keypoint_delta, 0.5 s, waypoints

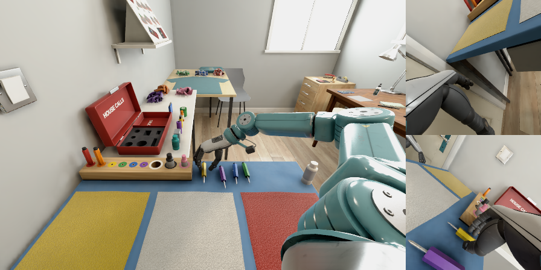R 11 437 474, -22 97 -8, -97 -22 0, 23, tips 15 28 125, 21 65 126, 4 67 126. L -248 519 -19, 2 100 -2, 77 -3 -64, 96, tips 15 12 123, 21 -106 124, 4 -106 125. Base. Head -50 32. Camera 1313, 0 53 85, 100 0 0

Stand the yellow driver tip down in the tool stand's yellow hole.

R502507500507500500515505500t500500500i500501500m500499500 L500500500 B500500500 E501501
